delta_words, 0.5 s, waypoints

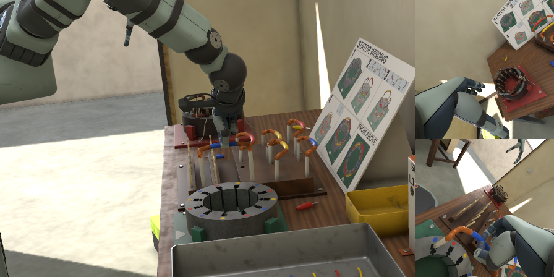R -9 424 1237, -1 100 1, -6 -1 100, 0, tips 15 28 90, 16 43 91, 5 37 53, -9 36 47. L -208 277 1791, 1 100 1, -93 1 -37, 81, tips 13 10 103, 18 -89 104, 3 -89 105, -11 -90 102. Base. Camera 574, -3 31 95, 99 10 0

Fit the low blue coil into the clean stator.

R left 1 down 42 away 2 tipaway 0t502515492i503487490m500500501r500500500 L right 0 B500500500
